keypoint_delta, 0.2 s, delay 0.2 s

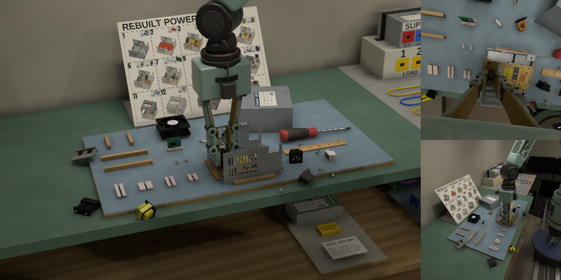R 5 756 1383, 0 100 0, 96 0 29, 20. Base. Camera 816, -2 46 89, 100 3 0

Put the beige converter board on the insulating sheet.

R500499500488499496512499504 B500500500
